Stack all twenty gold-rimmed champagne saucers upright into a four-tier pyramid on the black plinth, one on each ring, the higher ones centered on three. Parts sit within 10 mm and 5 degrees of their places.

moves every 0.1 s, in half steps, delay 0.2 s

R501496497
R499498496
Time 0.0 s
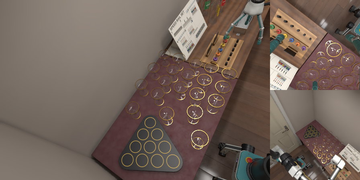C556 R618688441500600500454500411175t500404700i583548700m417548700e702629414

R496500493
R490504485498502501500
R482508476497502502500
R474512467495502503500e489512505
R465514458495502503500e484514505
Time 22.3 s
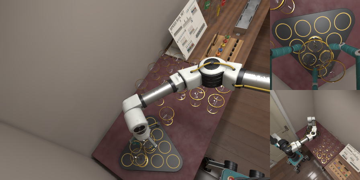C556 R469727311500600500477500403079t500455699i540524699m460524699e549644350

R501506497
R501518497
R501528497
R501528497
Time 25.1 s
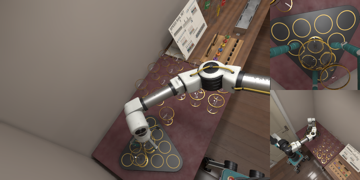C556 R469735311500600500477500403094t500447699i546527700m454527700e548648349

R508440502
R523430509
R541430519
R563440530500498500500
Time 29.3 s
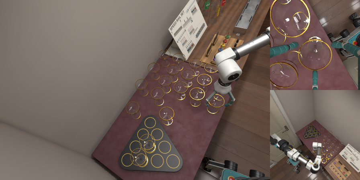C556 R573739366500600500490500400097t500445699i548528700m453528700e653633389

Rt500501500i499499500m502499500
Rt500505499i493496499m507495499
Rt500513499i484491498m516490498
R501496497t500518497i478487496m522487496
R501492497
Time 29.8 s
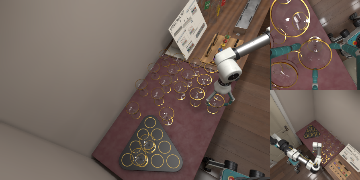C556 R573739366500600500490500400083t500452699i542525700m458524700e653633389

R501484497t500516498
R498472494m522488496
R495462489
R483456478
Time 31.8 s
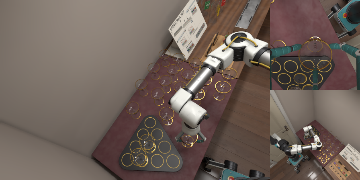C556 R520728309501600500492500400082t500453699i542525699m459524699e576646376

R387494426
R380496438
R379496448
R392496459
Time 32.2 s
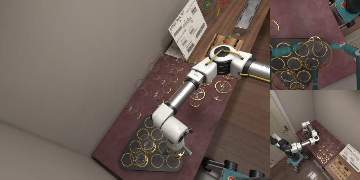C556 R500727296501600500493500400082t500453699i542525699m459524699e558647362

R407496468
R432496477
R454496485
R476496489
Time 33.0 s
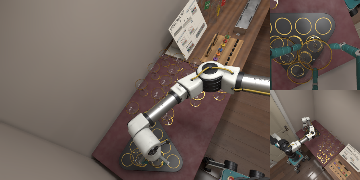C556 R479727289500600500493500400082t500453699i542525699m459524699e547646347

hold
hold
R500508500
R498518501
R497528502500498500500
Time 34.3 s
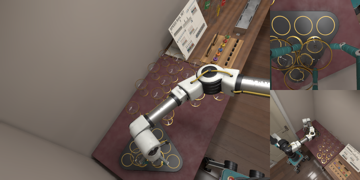C556 R479735290500600499494499400082t500453699i542525699m459524699e547650346

Rt500507500i489494499m511494499
Rt500499500i500500501m500500501
Ri501500500m499501500
Rt500499500i501501500m499501500
Rt500499500i501501500m499501500
Rt500498500i502501500m498501500
Rt500495500i503501500m497501500
Rt500496500
Ri501500500
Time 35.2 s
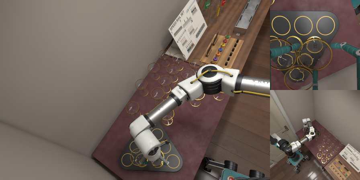C556 R479735290500600499494499400089t500450699i545527700m456526700e547650346

hold
hold
Rt500500501
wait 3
R501494497
R501486497
R504474499
R508464504
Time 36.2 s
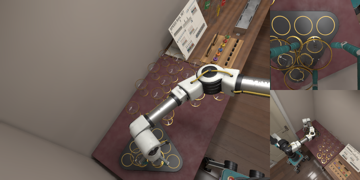C556 R479734290500600499494499400094t500446700i546527700m454527700e547650346

R520460516
R535460527502500499500
R554466546
R571474561
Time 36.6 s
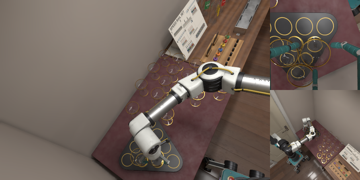C556 R480730291500600499494499400094t500446700i546527700m454527700e548648348

R588484576
R599492585
R604496589
R607498590e609488589
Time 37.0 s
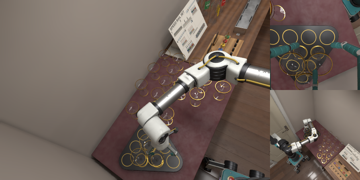C556 R493725303500600500494500400094t500446700i546527700m454527700e561645365

R607498590
R605498591
R604498589
R604498589
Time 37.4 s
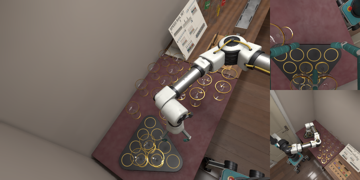C556 R509725317499600500494500400094t500446700i546527700m454527700e576643377

R605496591
R605498591
R605498591
R604498589
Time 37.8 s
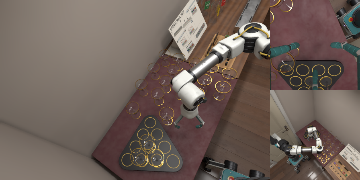C556 R530725336500600500494500400094t500446700i546527700m454527700e604641389

R604498589e647466516
R604498589
R604502589
R604504589
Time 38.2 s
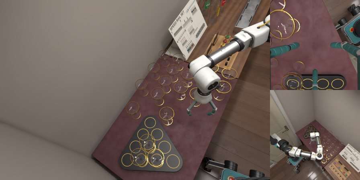C556 R546725350500600500494500400094t500446700i546527700m454527700e623637392

R605510591
R604512589
R603518588
R597518585
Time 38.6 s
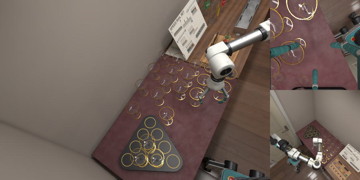C556 R567726369500600500494500400094t500446700i546527700m454527700e653631389

R587518574
R571514561
R552510542
R533504528
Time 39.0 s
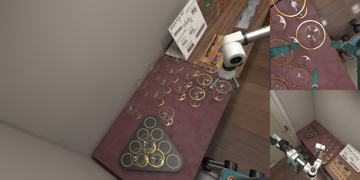C556 R581729382500600500494500400094t500446700i546527700m454527700e665627385

R519500514
hold
hold
hold
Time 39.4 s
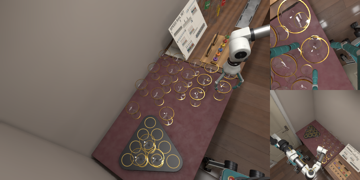C556 R589731389500600500494500400094t500446700i546527700m454527700e671625382

R499512496t500498500i502501500m497501500
R499526496
R501536497
R501536497
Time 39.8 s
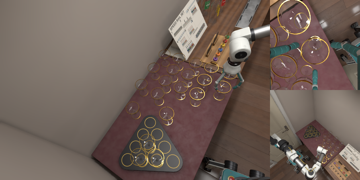C556 R589733389500600500494500400097t500445700i548528700m452527700e670625382

R501528497
R501518497
R501506497
hold
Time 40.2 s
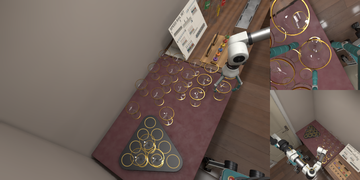C556 R589739389500600500494500400098t500445700i548528700m452528700e668626383

hold
Rt500502500i498499500m502499500
Rt500508500i493496500m507496500
Rt500511500i490494500m510494500
Rt500501500i499499500m502499500
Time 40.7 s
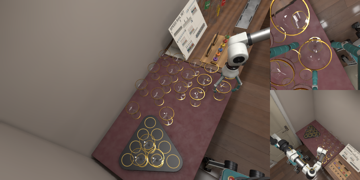C556 R589739389500600500494500400095t500446700i547527700m453527700e668626383

Rt500505499i493496499m508496499
Rt500512498i484491497m516491497
Rt500517497i478487496m522487496
R501492497
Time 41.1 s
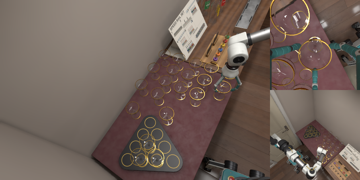C556 R589739389500600500494500400082t500453699i541524700m458524699e668626383

R499486496
R498474494
R496464491
R488458482
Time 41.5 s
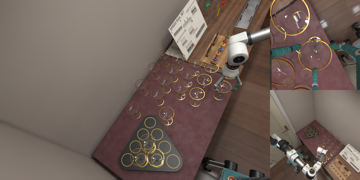C556 R589738388500600500494500400081t500454699i541524699m459524699e669626383

R476456468
R460462450
R446468433
R434478414
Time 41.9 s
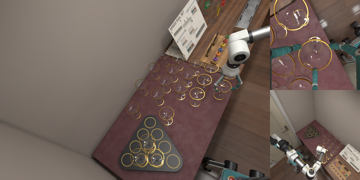C556 R585731384500600500494500400081t500454699i541524699m459524699e668626383

R425486404
R417490396
R416492395i478489496e394530529
R415492393
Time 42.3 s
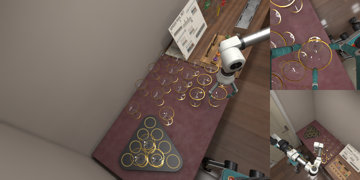C556 R573728369500600500494500400081t500454699i541524699m459524699e655631388

R416492395
R416492395
R412492400
R407494406
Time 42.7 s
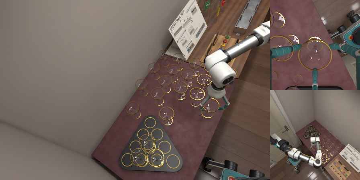C556 R559728353501600500494500400081t500454699i541524699m459524699e639635392

R400494413e369524486
R394496419499502503500e369518476
R389496427e375514470
R387496431
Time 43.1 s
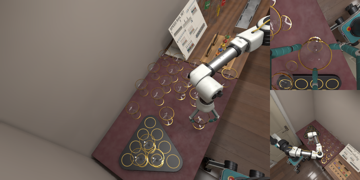C556 R542727337501600500494500400081t500454699i541524699m459524699e614640391

R384496433
R382496434
R385496434
R389496437
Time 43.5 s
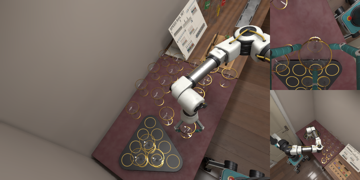C556 R519727324500600500493500400081t500454699i541524699m459524699e585644382

R393496439
R407498446
R423496455i479487496m522488496
R447496468
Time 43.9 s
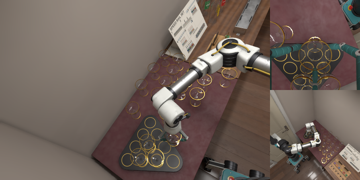C556 R502727315500600500493500400081t500454699i541524699m459524699e571645373

R466496477
R482496488
hold
hold
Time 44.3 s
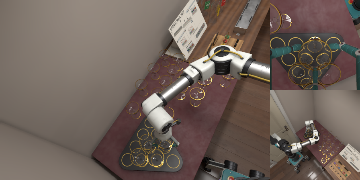C556 R492727309500600500493500400081t500454699i541524699m459524699e561646365

hold
R501508497
R501520497
R499530496i478489496
R498530497
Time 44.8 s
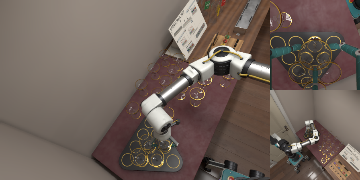C556 R492727309500600500493500400081t500454699i541524699m459524699e561646365

R499524496
R501518497
R501512497
R502506499
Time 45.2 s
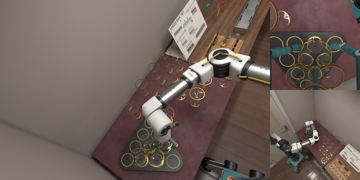C556 R492733309500600500493500400081t500454699i541524699m459524699e561649364

hold
hold
hold
R501498497t500510499i484491498m516490498
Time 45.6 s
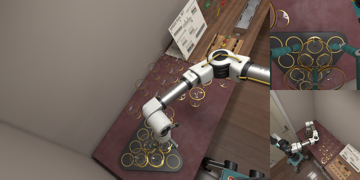C556 R492735309500600500493500400082t500454699i541524699m459524699e561650364

Rt500504500i495497500m505497500
Rt500499500i501500500m500501500
Rt500499500i501501500m499501500
Rt500499500i501501500m499501500
Rt500498500i502501500m498501500
Rt500495500i504502500m496502500
hold
Ri502501500m499500500
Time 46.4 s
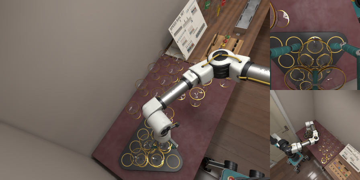C556 R492735309500600500493500400090t500449699i544526699m455527700e561650364

hold
Rt500500501
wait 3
R502494496
R503486498
R504476499e499482506
R507466503e501478509
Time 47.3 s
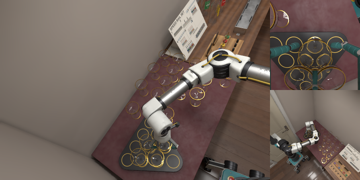C556 R492735309500600500493500400094t500447700i546527699m454527700e561650364

R515460512
R528458525
R548464540
R566472557
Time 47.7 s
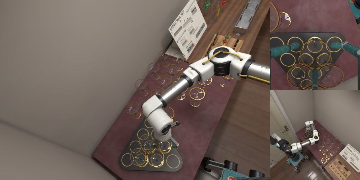C556 R493729310499600500493500400094t500447700i546527699m454527700e563646367

R582484570
R592492581
R598496587
R600498587
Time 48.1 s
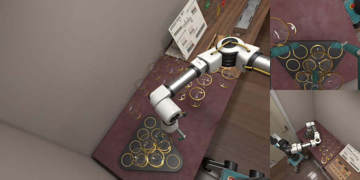C556 R505725321499600500493500400094t500447700i546527699m454527700e577643378

R600498587501500497500
R600498587
R600496587e629478540
R602496589e631474531
